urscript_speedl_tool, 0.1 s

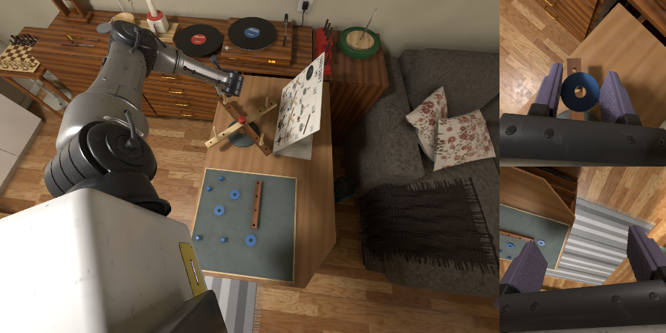R 455 394 -130, 0 100 0, 41 0 -91, 94. L -120 684 672, -33 68 65, 89 0 45, 44. Base. Head 66 68. Camera 908, 0 92 38, 100 0 0

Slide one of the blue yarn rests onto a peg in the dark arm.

speedl(in_tool([0.000, 0.000, 0.000, 0.00, 0.00, 0.00]), a=5) # right
rq_move(0) # right
speedl(in_tool([-0.031, -0.001, 0.049, 0.00, 0.00, 0.00]), a=5) # left
rq_move(162) # left
set_base([0.000, 0.000, 0.00])
set_head([0.00, 0.00])
